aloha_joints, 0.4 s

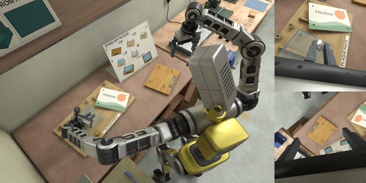R joints 160 -5 -125 57 -15 107 -130, 340 20 435, 0 0 -100, 0 100 0, 110. L joints 21 107 -56 74 -3 65 -108, 364 556 96, 58 -56 -59, -71 -70 -4, 18. Torso joints 392. Base. Camera -204 481 1030, 54 -21 -81, -37 -93 0
[0.363, 1.874, -0.973, 1.293, -0.046, 1.142, -1.890, 0.16, 2.790, -0.079, -2.178, 0.988, -0.254, 1.874, -2.274, 1.00, 0.392, 0.000, 0.000, 0.000]

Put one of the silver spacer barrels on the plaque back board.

[0.365, 1.776, -0.823, 1.330, -0.217, 1.261, -1.964, 0.15, 2.790, -0.079, -2.178, 0.988, -0.254, 1.874, -2.275, 1.00, 0.392, 0.000, 0.000, 0.000]
